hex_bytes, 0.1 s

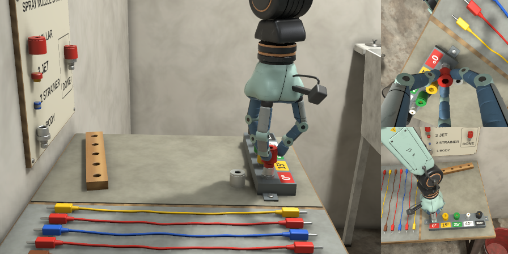R 139 300 757, 1 100 0, -100 1 -8, 19, tips 0 -16 145, 16 10 145, -15 9 146. Camera 373, 1 33 94, 100 -2 0

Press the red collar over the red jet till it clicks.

80380183F800800800DDE8007FB80C800800800800800800
